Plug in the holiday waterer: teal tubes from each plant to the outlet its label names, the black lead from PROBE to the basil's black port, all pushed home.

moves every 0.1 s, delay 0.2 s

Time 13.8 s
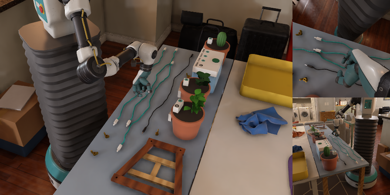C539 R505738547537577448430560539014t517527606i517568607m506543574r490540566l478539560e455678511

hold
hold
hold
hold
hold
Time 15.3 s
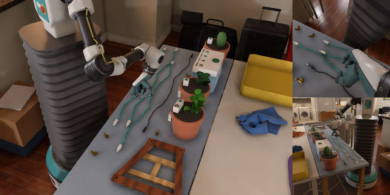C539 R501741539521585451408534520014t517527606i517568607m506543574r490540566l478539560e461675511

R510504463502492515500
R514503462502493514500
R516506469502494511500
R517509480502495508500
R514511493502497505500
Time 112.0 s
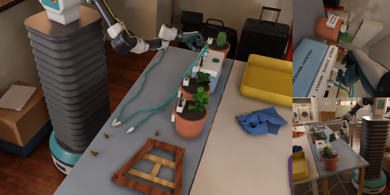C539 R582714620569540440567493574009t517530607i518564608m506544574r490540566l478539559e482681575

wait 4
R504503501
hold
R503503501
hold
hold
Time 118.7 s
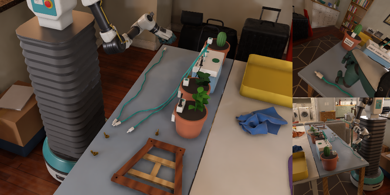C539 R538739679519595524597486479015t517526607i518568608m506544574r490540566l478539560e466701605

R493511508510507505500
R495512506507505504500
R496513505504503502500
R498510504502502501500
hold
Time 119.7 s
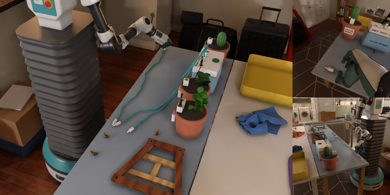C539 R533745684516591539593500463015t517526607i518568608m506544574r490540566l478539560e462703608

R510527521
R507529514
R504526506500499500500
R501520501
R501514500
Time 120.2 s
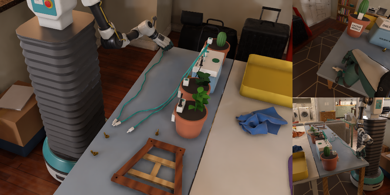C539 R537756692515591539593500464015t517526607i518568608m506544574r490540566l478539560e462703620

R501510501
R502508502
hold
Rt500499500
hold
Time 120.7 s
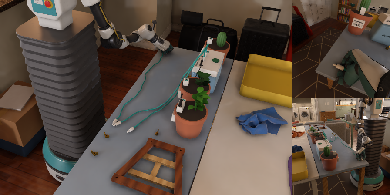C539 R537760692515591540593500464015t517526607i518568608m506544574r490540566l478539560e462703621

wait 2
Rt500505500i500495500
hold
Ri500495500
Ri501495500
Ri501495500
Rt500502500i501495500
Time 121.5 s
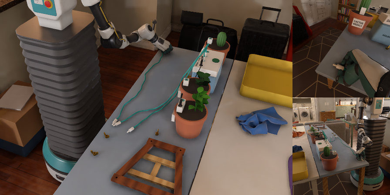C539 R537760692515591540593500464009t517530606i518564608m506544574r490540566l478539560e462703621

Rt500503500i500495500
Rt500504500i500495500
Rt501505498i501495497
Rt502516491i503485490m500500498r500500497l501501498
Rt504526483i506477481m500500497
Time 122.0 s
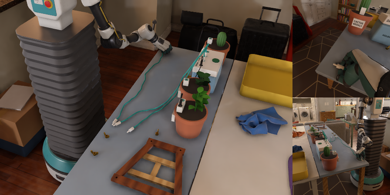C539 R537760692515591540593500464003t517532607i518558609m506544574r490540566l478539560e462703621

Rt503524485i505478484m500500497r500500497l501501497
Rt502519489i503481488m500500497r500500497
Rt501514492i503485491m500500497r500500497l501500498
Rt501513493i503486492m500500497r500500497l500500498
Rm500500497r500500497l500500498
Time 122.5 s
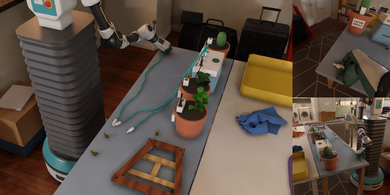C539 R537760692515591540593500464001t518535606i519557608m506544570r490540562l479540556e462703621

hold
Rm500500497r500501497l500501498
hold
Rm500500497l500501498
R501504501
Rm500501498r500501499l500501499
hold
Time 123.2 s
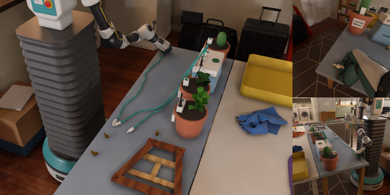C539 R537760692515591540593500464001t517534606i518557608m507544563r490541557l478541552e462703621

hold
R502499501t502515492i503485491r499502499
R503492501499500500500t502518490i504482489
R508479498496498499500t502514492i503486491l500500499
R512471493492496498500t502513493i503486492
R516473487488493496500
R518482484485492496500
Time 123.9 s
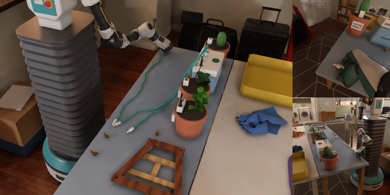C539 R539754691515592537594498466001t517534606i519557608m506545562r490543556l478542551e464702618

R519488483484491496500
R519490483484491496500
R519492482483491495500
R519493482483491496500
R519493482483491496500
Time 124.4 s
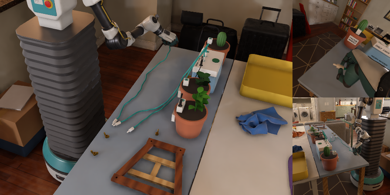C539 R546744682518597516597485480001t518534606i518557608m506545562r489543556l478542550e470700615

R519492483483492496500
R518492483483492497500
R519490483483492497500
R518490483483491497500
R518489484483491497500
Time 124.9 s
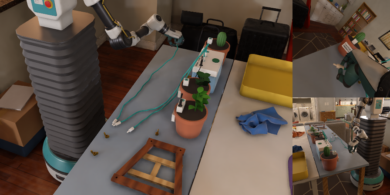C539 R556738670525596488597475504001t518534606i518557608m506545562r489543556l478542550e477697611

R518488485483491498500
R518487485482491498500
R519486484483491498500
R521485482483492498500
R524484478483492498500
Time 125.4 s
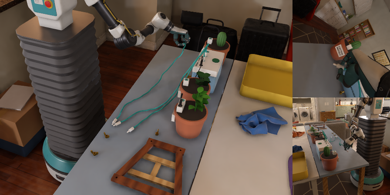C539 R565731660533587464593476527001t518534606i518557608m506545562r489543556l478542550e483693607

R525483475483492497500
R526482473482493496500
R526480473482493496500
R526480474482494497500
R526478475482494497500
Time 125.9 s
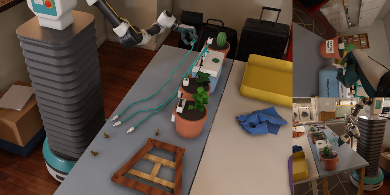C539 R575721647542573446588482544001t518534606i518557608m506545562r489543556l478542550e489687600

R525478477482495496500
R525478479483495496500
R523482482485496497500
R519487486487496497500
R515495490490497498500
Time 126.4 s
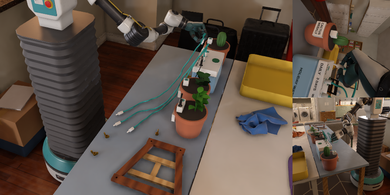C539 R587707633553550431582493557001t518534606i518557608m506545562r489543556l478542550e497678592

R511501494493499498500
R508504497496500499500
hold
hold
hold
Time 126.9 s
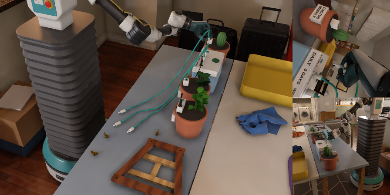C539 R593703627557537427579500562001t518534606i518557608m506545562r489543556l478542550e499675590

hold
hold
hold
hold
hold
hold
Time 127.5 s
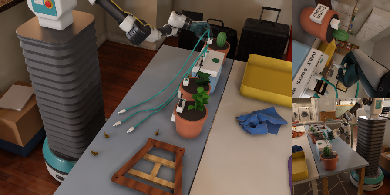C539 R593703627557537427579500562001t518534606i518557608m506545562r489543556l478542550e499675590

R506509499501500502500
R507516496501500503500
R507521495501500503500
R506522497501500502500
R506519499501500501500
R505514500
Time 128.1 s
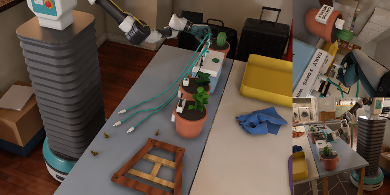C539 R593710625556540428578502562001t518534606i518557608m506545562r489543556l478542550e497676590

R504509501
hold
hold
hold
hold
hold
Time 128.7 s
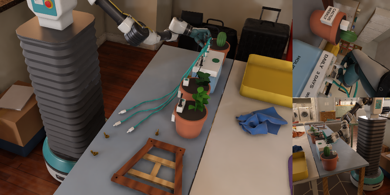C539 R593713625556541428578502562001t518534606i518557608m506545562r489543556l478542550e496678591

R505502500
Rt500513493i503486491
hold
R504502501
hold
R504503501500501500500
hold
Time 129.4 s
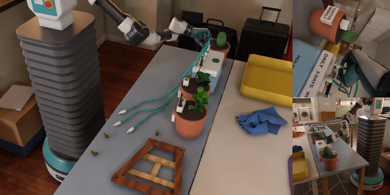C539 R593713625556541428578502562001t517534606i519557608m506545562r489543556l478542550e497678591

R505504502
R505504503
R504505502
R504505502
R504506501
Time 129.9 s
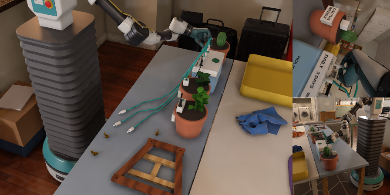C539 R594713625555541427579502561001t517534606i519557608m506545562r489543556l478542550e496678592

R505506501
R504507501
R504507501501500499500
R504507500502500498500
R504507500502500498500
